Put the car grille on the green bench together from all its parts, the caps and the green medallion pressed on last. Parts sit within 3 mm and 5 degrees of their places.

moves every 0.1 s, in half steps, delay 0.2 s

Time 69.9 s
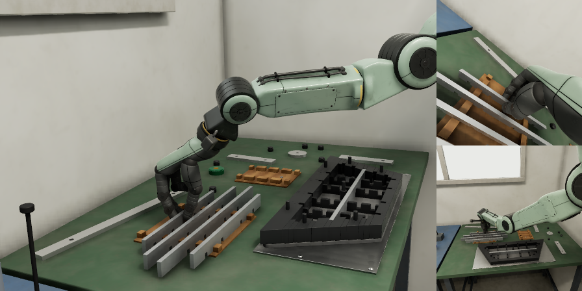C515 R478596487501600500410500543004t520543648i531566650m508566649r486548579e591524490

R502484500t502515495r500500497
R514470502m500492496r500500497
R528460504i498491496r500501497
R542458508
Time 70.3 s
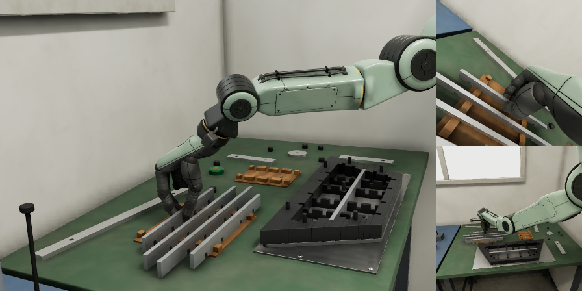C515 R479594487500600500410500543003t520544648i531566650m508567650r486548574e592525490

R550456510t501515495m499493497r500501497
R554460510
R562466512r500501497
R576472514
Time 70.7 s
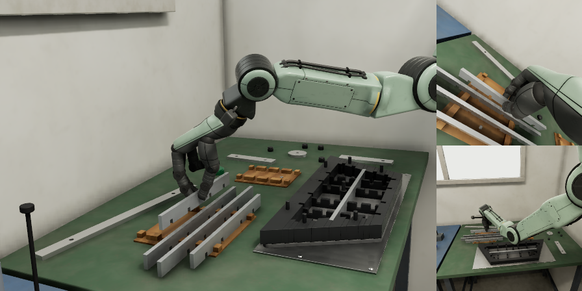C515 R488584489500600500410500543003t520544648i530566650m508566649r486549571e601536491

R586476516502502498500
R598484518i499491497r500502499
R608494517
R618500521502500496500
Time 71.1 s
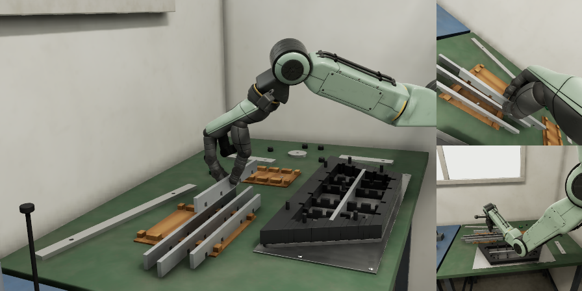C515 R505578491499600501410499544003t520544648i530566650m508566650r486550568e614547493

R622500521
R626500521
R626502523502502496500
R626502523
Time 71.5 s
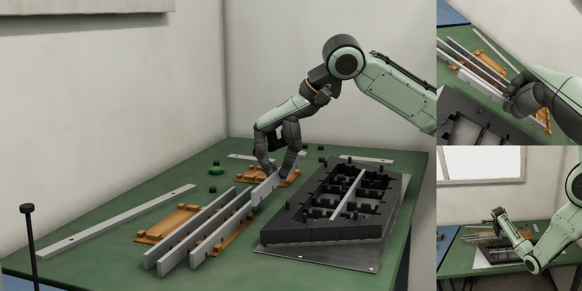C515 R531578495500600501410499544003t520544648i531566650m508566650r486552567e634558496

R626502521
R626502521502500498500
R624502521
R608502519502502496500
